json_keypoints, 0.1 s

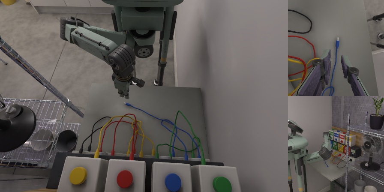R 531 -63 170, -1 -8 -100, -96 27 -1, 22. Base. Camera 864 55 802, -45 -4 -89, -6 100 -2
{"arm": {"points": [532.7, -54.1, 289.3, 551.5, -69.1, 169.8, 510.8, -57.7, 169.5]}, "base": [0.0, 0.0, 0.000]}

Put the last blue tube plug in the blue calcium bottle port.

{"arm": {"points": [526.9, -66.7, 234.7, 543.1, -82.8, 115.0, 503.3, -68.4, 115.1]}, "base": [0.1, 0.0, 0.000]}
